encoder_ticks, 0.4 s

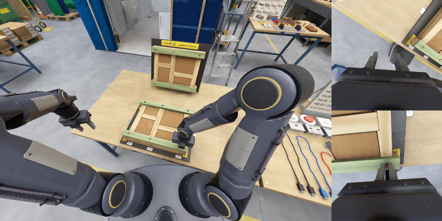R joints -34 32 -9 135 -31 25 70, 286 -89 116, 0 1 -100, -26 -97 -1, 11. L joints -6 8 -40 108 -14 55 -14, 341 422 232, 0 0 -100, 20 -98 0, 51. Torso joints 587. Base. Head 0 53. Camera 47 1 773, 61 0 -80, 0 -100 0
1657,2416,1941,3583,1697,2330,2846,11,1977,2143,1597,3279,1889,2676,1889,51,587,0,0,2048,2048,2647

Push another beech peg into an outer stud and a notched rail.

1655,2431,1932,3585,1690,2311,2852,21,1977,2143,1597,3279,1890,2676,1889,51,587,0,0,2048,2048,2647
